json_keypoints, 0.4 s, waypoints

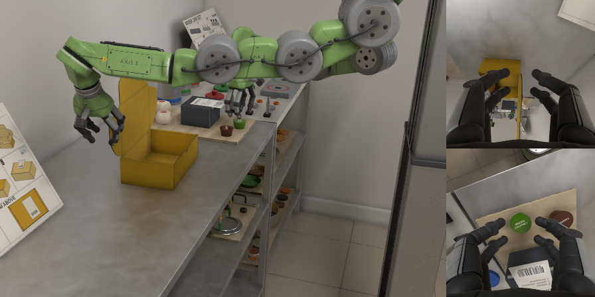R 466 -390 72, 0 0 -100, 35 94 0, 49, tips 18 -33 146, 18 32 147, -18 32 147, -18 -32 147. L 695 221 189, 1 -44 -90, 100 3 0, 36, tips 18 26 147, 18 -26 147, -18 -26 147, -18 26 147. Base. Camera 111 1438 720, 20 -90 -39, -97 -23 3
{"right": {"points": [466.2, -389.5, 192.3, 453.8, -421.9, 72.4, 477.9, -357.3, 72.2], "thumb": [18.0, -32.7, 146.3], "index": [18.4, 32.3, 146.8], "middle": [-18.4, 31.9, 146.8], "ring": [-18.4, -32.1, 146.7]}, "left": {"points": [693.4, 273.3, 297.1, 722.9, 221.5, 189.3, 667.3, 219.7, 189.3], "thumb": [18.3, 25.8, 146.8], "index": [18.4, -25.9, 147.0], "middle": [-18.4, -26.2, 147.1], "ring": [-18.4, 25.9, 146.6]}, "base": [0.0, 0.0, 0.000]}

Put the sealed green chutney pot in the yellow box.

{"right": {"points": [465.2, -389.8, 155.0, 453.1, -422.7, 35.2, 477.3, -357.7, 34.9], "thumb": [18.0, -33.0, 146.3], "index": [18.4, 32.9, 146.8], "middle": [-18.4, 32.3, 146.8], "ring": [-18.4, -32.5, 146.7]}, "left": {"points": [693.4, 273.6, 297.0, 722.9, 221.7, 189.2, 667.1, 219.9, 189.2], "index": [18.4, -26.0, 146.9], "middle": [-18.4, -25.9, 147.0], "ring": [-18.4, 25.8, 146.6]}, "base": [-0.1, 0.0, 0.000]}
